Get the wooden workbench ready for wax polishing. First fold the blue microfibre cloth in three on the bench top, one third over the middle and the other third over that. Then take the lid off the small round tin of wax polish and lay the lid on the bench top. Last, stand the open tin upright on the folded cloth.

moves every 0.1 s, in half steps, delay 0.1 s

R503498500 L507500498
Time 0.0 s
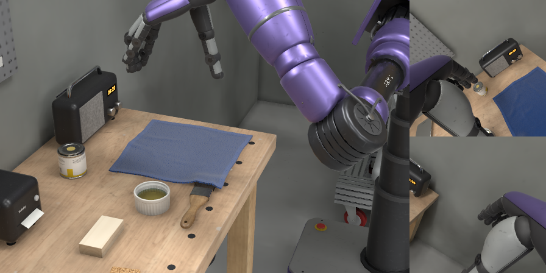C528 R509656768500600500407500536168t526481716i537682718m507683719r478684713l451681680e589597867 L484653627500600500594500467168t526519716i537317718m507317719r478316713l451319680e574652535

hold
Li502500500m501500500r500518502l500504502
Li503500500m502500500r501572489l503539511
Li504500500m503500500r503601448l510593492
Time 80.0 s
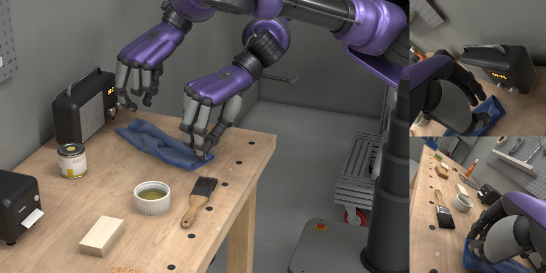C528 R499721646471593476428463442000t530576714i542599719m509592716r482575598l461574589e570666802 L452709694493600495579509560030t526446718i541390720m511390719r483429616l463432604e520597607

hold
hold
hold
hold
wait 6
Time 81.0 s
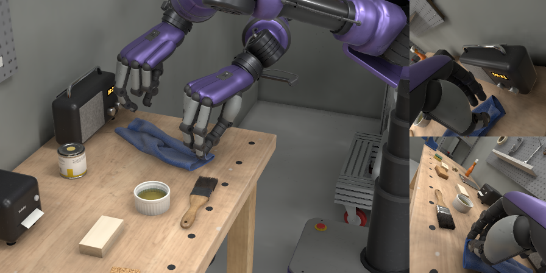C528 R499721646471593476428463442000t530576714i542599719m509592716r482575598l461574589e570666802 L452709694492600495579509560030t526446718i541390720m511390719r483429616l463432604e520597607

hold
hold
hold
hold
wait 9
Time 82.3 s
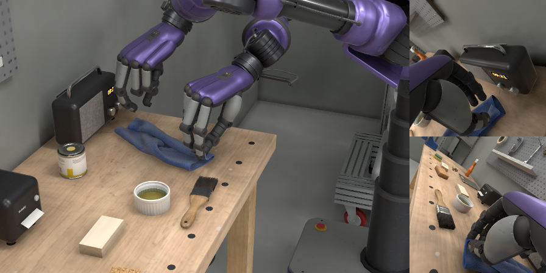C528 R499721646471593476428463442000t530576714i542599719m509592716r482575598l461574589e570666802 L452709694492600495579509560030t526446718i541390720m511390719r483429616l463432604e520597607

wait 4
L503500497499500501500t500502500i500498500m500498500
L503504491496500504500t500510500i500490500m500490500
L503510486493500507500e485518521
L504516482493500510500e483522523
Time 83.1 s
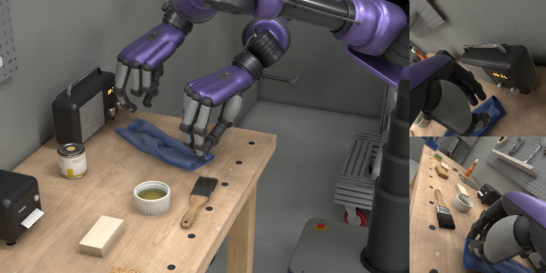C528 R499721646471593476428463442000t530576714i542599719m509592716r482575598l461574589e570666802 L452709693491599493579511560038t526450718i541386720m511386719r483429616l463432604e520597608

L502520477490500513500e483520526
L501522476489500514500
L501522479490500513500
L500522480489498511500
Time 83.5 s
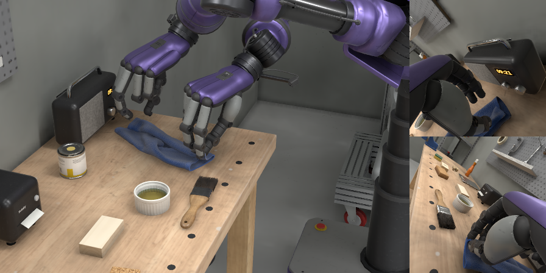C528 R499722646471593476428463442000t530576714i542599719m509592716r482575598l461574589e570666802 L451714688482597487578522559050t526456718i541380720m511380719r483429616l463432604e518599609

L501524484493498507500
L501526490
L498524490
L494518489
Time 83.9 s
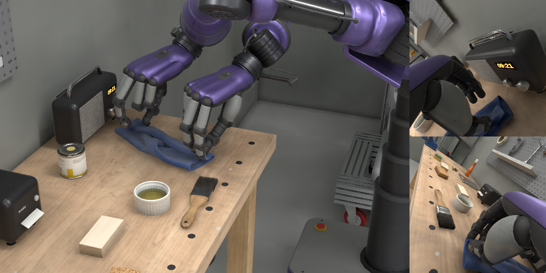C528 R499721646471593476428463442000t530576714i542599719m509592716r482575598l461574589e570666802 L450719684476595482576530558050t526456718i541380720m511380719r483429616l463432604e517602612

L491508486
L490502482
L488500478
L487500476
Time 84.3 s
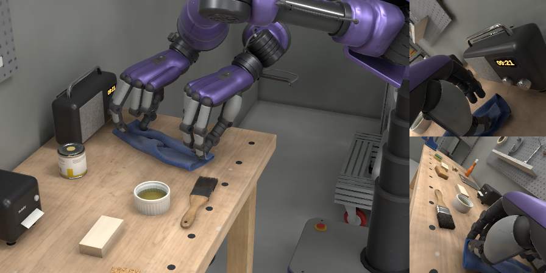C528 R499721646471593476428463442000t530576714i542599719m509592716r482575598l461574589e570666802 L448722681477596482576529558050t526456718i541380720m511380719r483429616l463432604e517603610

L487500479
L488500483
L491498486
L496498490
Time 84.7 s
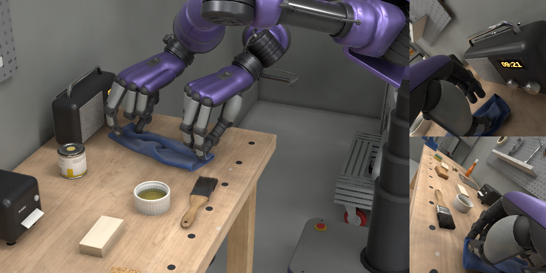C528 R499721646471593476428463442000t530576714i542599719m509592716r482575598l461574589e570666802 L445722677477596483576529558050t526456718i541380720m511380719r483429616l463432604e518603606

hold
L501500499
hold
hold
R503494500 L501496499
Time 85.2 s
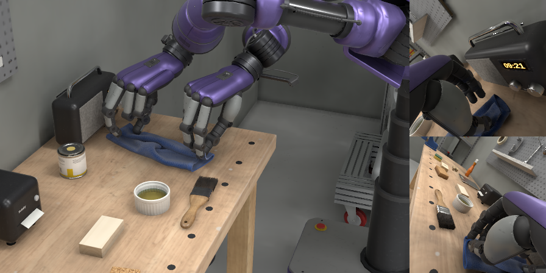C528 R499721646471593476428463442000t530576714i542599719m509592716r482575598l461574589e570666802 L444722676477596483576529558050t526456718i541380720m511380719r483429616l463432604e518603605

R507490501 L501492499
R510482504 L503484500
R511474505 L503478500t500495500i500505500m500504500
R513470507 L506472503t500494500i500506500m500510500
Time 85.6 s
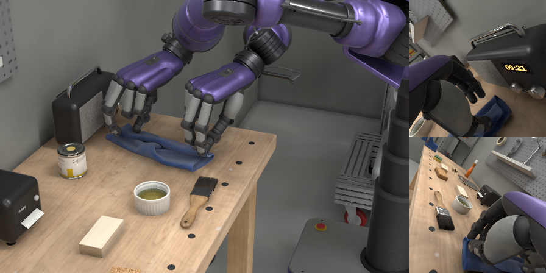C528 R500719646471593476428462442000t530576714i542599719m509592716r482575598l461574589e570665803 L444719676477596483576529558050t526456718i541380720m511380719r483429616l463432604e519602605

R516470507 L509472508t500494500i500506500m500505500
R518472507 L516472518t500496500i500506500m500505500
R519472510e496482516 L524472526t500496500m500503500e488500536
R519474510 L527474532t500498499i500502499m500501499e485502538
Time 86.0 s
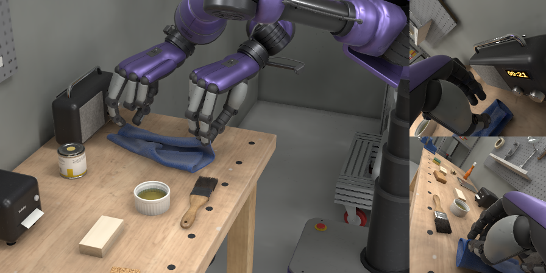C528 R503712648471593476428462442000t530576714i542599719m509592716r482575598l461574589e569663805 L446714679476596483576529558034t527449718i541389720m511388719r483429616l463432604e520599605

R516476510 L526478528t501487497i499507498m500506498r500500496l500499497
R511484505 L519486521t500498500i500502500m500501500r499500500l500500501
R507490504 L513492513t500492498i500504499m500504499r500500497l500500498
R506496500 L507496504t499506502i501496501m500497502r500500502l500500502
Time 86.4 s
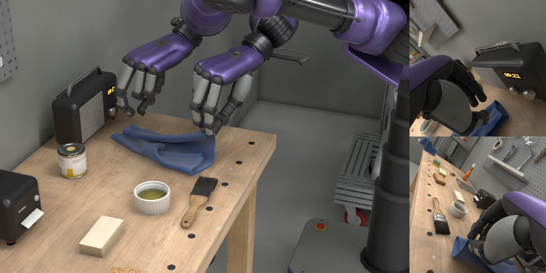C528 R505708650471593476428462442000t530576714i542599719m509592716r482575598l461574589e569659808 L451710685476595482576530558023t527442716i541394719m511392718r482430614l463431603e519597609

hold
Lm500498501
L501498499
hold
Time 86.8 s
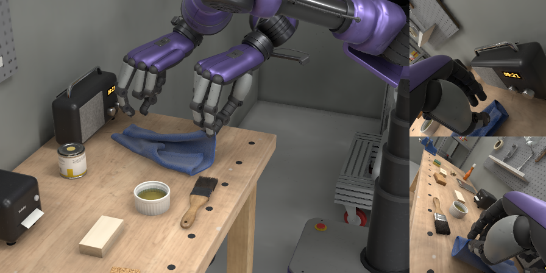C528 R505708650471593476428463442000t530576714i542599719m509592716r482575598l461574589e569659808 L451709685476596482576530558030t526446718i542390719m511390719r483430615l462431604e519597610

Lt500503500i500496500m500496500
L504502499499500501500t500510500i500490500m500490500
L508510497499498501500
L514522494497496503500
L518532493496496504500m500498500
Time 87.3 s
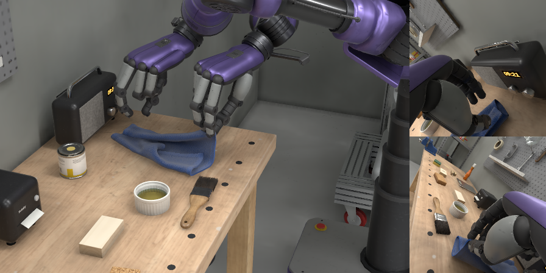C528 R506708650471593476428463442000t530576714i542599719m509592716r482575598l461574589e569659808 L452711684476595482575530559047t526454718i542382719m511382719r483429615l462431604e519597611

L515536493496498504500
L513536493496498504500
L508532494
L506526497
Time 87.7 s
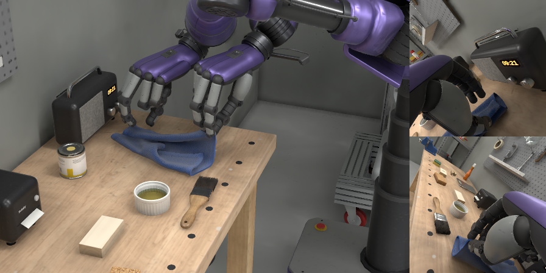C528 R505708650471593476428463442000t530576714i542599719m509592716r482575598l461574589e569659808 L454718683473594478573534559050t526456718i542380719m511380719r483429616l462431604e516601615

L501516499
L501508499
L503502500
hold
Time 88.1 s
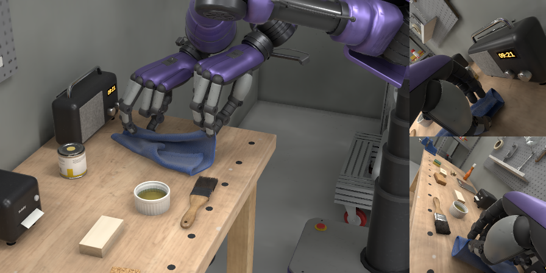C528 R505708650471593476428463442000t530576714i542599719m509592716r482575598l461574589e569659808 L454723682473594478573535559050t526456718i542380719m511380719r483430616l462431604e515603616

hold
hold
L500496497
L498494493t500499500
L498494490t501494499i499503499m500502499r500500499l501500499
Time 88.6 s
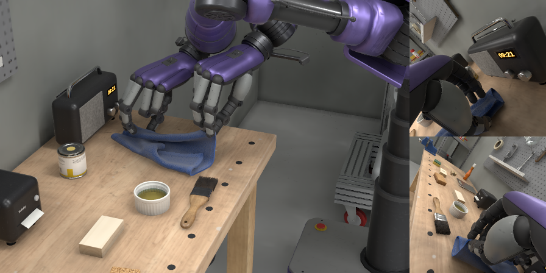C528 R505708650471593476428463442000t530576714i542599719m509592716r482575598l461574589e569659808 L454723682473594478573535559050t526456718i542380719m511380719r483430616l462431604e515603616

L500492492t500496500i500503500m500503500r500500501l501500500
L500492492t501493498i500503499m500503499r500500499l501500499
L500492492t501482495i499509498m500509497r500500495l500500496
L501494493t500498501i500503501m500504501r499500500l500500501
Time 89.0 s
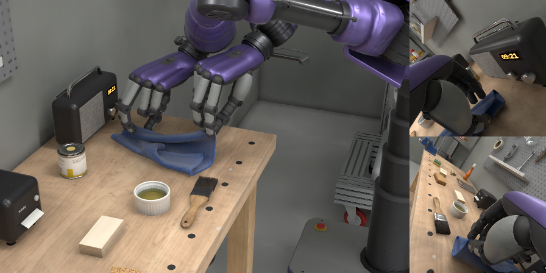C528 R505708650471593476428463442000t530576714i542599719m509592716r482575598l461574589e569659808 L453722680473594478573534559038t527448716i541384718m511383718r483430615l463431603e516602614

L503494494m500502502r500500502
L504496496t499505503i501501501m500502502
L503496497t500496499i500504499m500503499r500500499l501500499
L503496497t502480494i499511497m500510496r500499496l501500496
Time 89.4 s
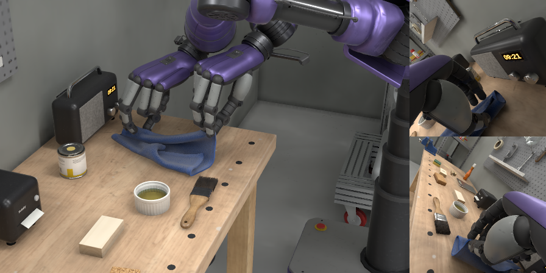C528 R506708650471593476428463442000t530576714i542599719m509592716r482575598l461574589e569659808 L453721679473594478573534559032t526447718i542388719m511389719r483430615l463431605e516602613

Lt500495500i500504500m500505500r500500501l501500500
L504498499t499503502i500501501r500500502l500500502
L504498499t499506503i500500502m500501502
L504498499t501492498i499504499m500505498r500500499l500500499
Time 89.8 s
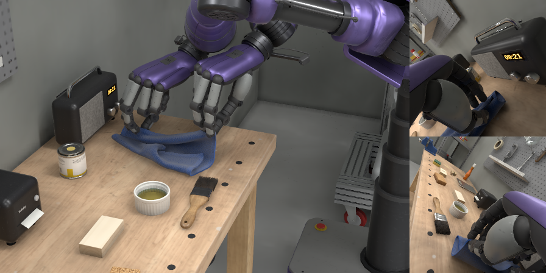C528 R506708650471593476428463442000t530576714i542599719m509592716r482575598l461574589e569659808 L454721679473594478573534559021t526441717i541394719m511394719r483429615l463431604e516602612

Lt502474492i498513496m499513495r500500495l501500495
Lt503470490i498515495m499514494r500500495
Lt502479492m499510496r500500495l501499496
L503498500t502479492i498512496m500510496r500499495l501499496
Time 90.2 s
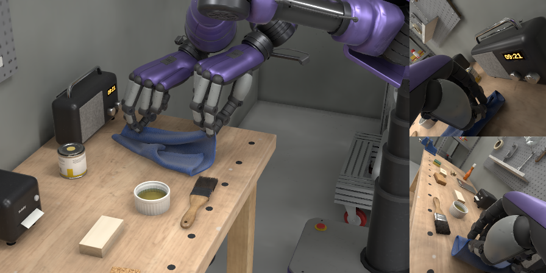C528 R506708650471593476428463442000t530576714i542599719m509592716r482575598l461574589e569659808 L454721679473594478573535559000t528425713i540402717m510404716r483430611l463431600e516602612

L506500500t502475489i498514495m500512495r500499495l501499496
L507500501t503471487i497517494m499514494r500499495l501499496
L507500501t503470487i497517494m499515494r499499495l500499496
L510500504t503469486i497518493m499515493r499499495l500499496
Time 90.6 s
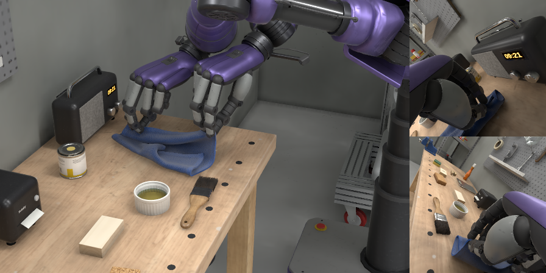C528 R506708650471593476428463442000t530576714i542599719m509592716r482575598l461574589e569659808 L454721679473594478573535559000t528425714i540402718m510405716r483429604l463429594e516602613

L513502507t503468486i497519493m499516493r499499496l500499496
L509502506r500498497l500499497
Lt503467485r500498498l500498498
Li496519493m499516492r499497498
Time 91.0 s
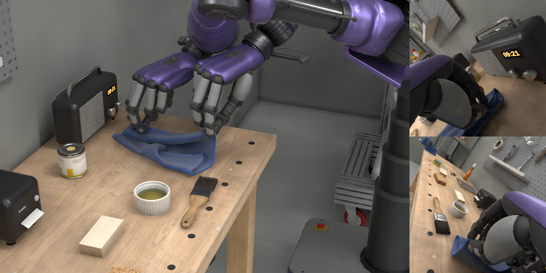C528 R506708650471593476428463442000t530576714i542599719m509592716r482575598l461574589e569659808 L456722680473594478573535559000t529425714i541403718m510407717r483427599l462428590e516602614

hold
Lt503466485r499498499
Li496519493m499516492
Li496520492
Lt503465484m499517491
hold
L501492499e493514507
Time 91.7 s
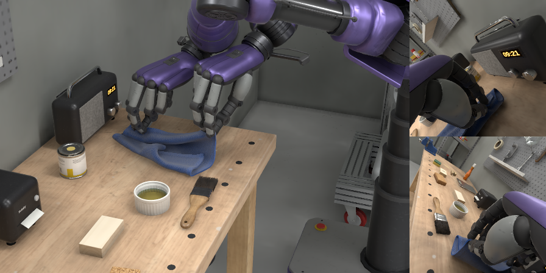C528 R505708650471593476428463442000t530576714i542599719m509592716r482575598l461574589e569659808 L456722680473594478573534559000t529425715i541404719m510407717r482425598l461426589e516602614

L503486497
L501478496
L498470493
L493464490503498497500
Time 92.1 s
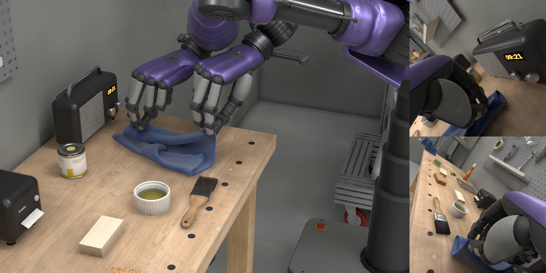C528 R505708650471593476428463442000t530576714i542599719m509592716r482575598l461574589e569659808 L455718679473594478573535559000t529425715i541404719m510407717r482425598l461426589e516602612

L490464487507496493500
L486466483511496489500
L484470482511496489500
L488478486508496491500
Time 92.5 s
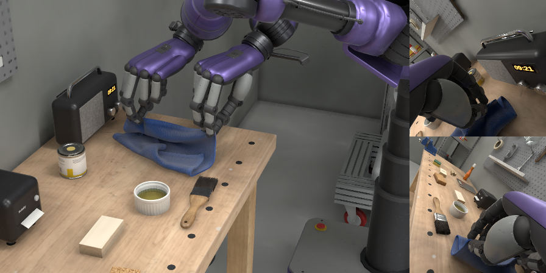C528 R505708650471593476428463442000t530576714i542599719m509592716r482575598l461574589e569659808 L453712677480597483573526563000t529425715i541404719m510407717r482425598l461426589e520598605

L494486492506498494500
L500492497
hold
hold
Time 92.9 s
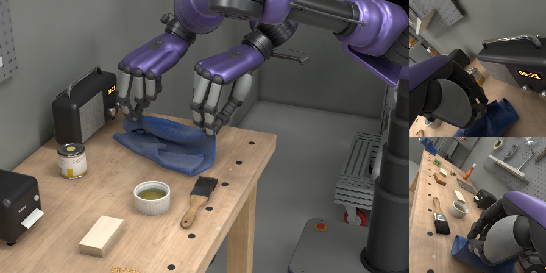C528 R505708650471593476428463442000t530576714i542599719m509592716r482575598l461574589e569659808 L452709676485598487573520565000t529425715i542404719m510408717r482425598l461426589e523598599

hold
L501498499
hold
hold
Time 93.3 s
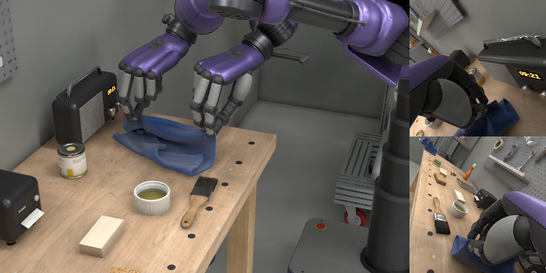C528 R505708650471593476428463442000t530576714i542599719m509592716r482575598l461574589e569659808 L452709676484598486573521565000t529425715i542404719m510408717r482425598l461426589e523598600

hold
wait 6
R503500497501498501500 L499498499
R501500493500494503500 L496500499
R498504487500490506500 L490500496
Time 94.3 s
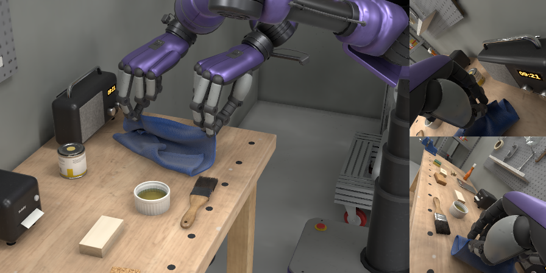C528 R505708650471593476428463441000t530576714i542599719m509592716r482575598l461574589e569659808 L451709676484598486573521565000t529425715i542404719m510408717r482425598l461426589e523598600

R494506486500488508500 L486502495
R494506480499486510500 L483502495
R495506482499486510500 L484500496
R498504487499490507500 L489498497
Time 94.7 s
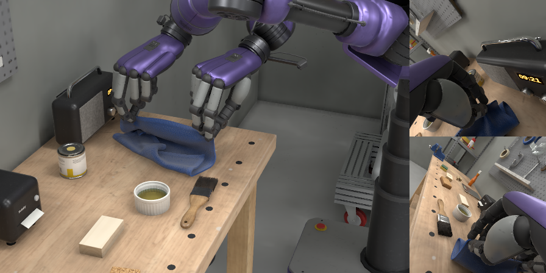C528 R504709646469591474436460435000t530576714i542599719m509592716r482575598l461574589e569659808 L448710675485598486573521565000t529425715i542404719m510408717r482425598l461426589e522598600

R498500493497494506500 L496498499
R501500496 L499498499
hold
hold
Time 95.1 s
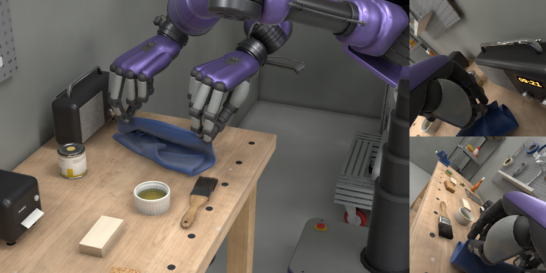C528 R503710644466590472442457431000t530576714i542599719m509592716r482575598l461574589e569660808 L446710674485598486573521565000t529425715i542404719m510408717r482425598l461426589e522598600

hold
R503500494500498500500 L501500499
R500504489500496503500 L499502496
R495510482500494506500 L494508492
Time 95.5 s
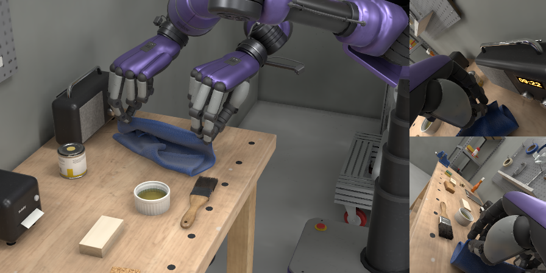C528 R503710644466590472442456431000t530576714i542599719m509592716r482575598l461574589e569660808 L446710674484598486573521565000t529425715i542404719m510408717r482425598l461426589e522599600

R494514477499494507500e503514491 L491512489
R492518473496492510500e503520491 L490514487
R491520472496492510500 L490516487
R491524475496492510500 L493520487
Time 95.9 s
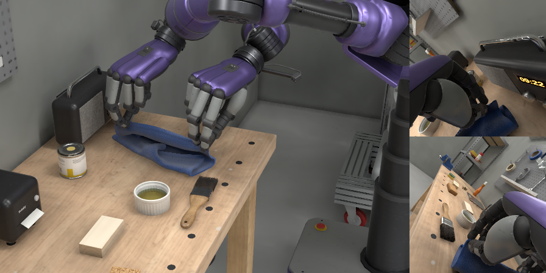C528 R500713639463588470448454428000t530576714i542599719m509592716r482575598l461574589e569662805 L444713672484598486573521565000t529425715i542404719m510408717r482425598l461426589e522600599

R493524479497494509500e513552493 L494522489
R496526485496496507500e517570494 L496522490e483528517
R497524486496496507500e514558497 L496520493
R497520492497496506500 L497516494
